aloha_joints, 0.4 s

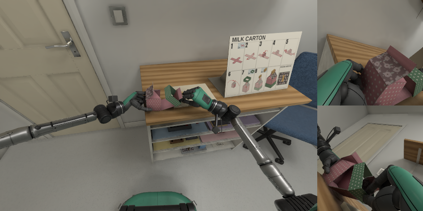R joints 14 30 -10 93 128 -49 -103, 538 -123 56, 54 69 -47, 12 49 86, 0, tips 17 41 124, 19 52 126, 6 45 62, -10 43 56, -22 42 51. L joints 65 51 -89 97 61 8 72, 538 26 29, 2 -91 -40, -99 5 -16, 45, tips 15 -7 124, 15 -91 126, 7 -43 70, -10 -41 62, -21 -40 56. Torso joints 240. Base. Head -2 41. Camera 140 -3 450, 67 -2 -74, -3 -100 0
[1.129, 0.896, -1.550, 1.701, 1.058, 0.137, 1.265, 0.47, 0.015, -0.007, 0.124, 0.015, -0.091, 0.126, 0.007, -0.043, 0.070, -0.010, -0.041, 0.062, -0.021, -0.040, 0.056, 0.245, 0.518, -0.180, 1.615, 2.231, -0.856, -1.796, 0.00, 0.017, 0.041, 0.124, 0.019, 0.052, 0.126, 0.006, 0.045, 0.062, -0.010, 0.043, 0.056, -0.022, 0.042, 0.051, 0.240, 0.000, 0.000, 0.000, -0.030, 0.709]

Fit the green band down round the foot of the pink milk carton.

[1.129, 0.896, -1.550, 1.701, 1.058, 0.137, 1.264, 0.45, 0.016, -0.008, 0.124, 0.015, -0.090, 0.126, 0.007, -0.043, 0.071, -0.010, -0.041, 0.062, -0.021, -0.040, 0.056, 0.248, 0.480, -0.194, 1.632, 2.258, -0.827, -1.787, 0.00, 0.021, 0.055, 0.119, 0.019, 0.037, 0.120, 0.006, 0.044, 0.063, -0.010, 0.044, 0.055, -0.022, 0.042, 0.051, 0.240, 0.000, 0.000, 0.000, -0.033, 0.709]
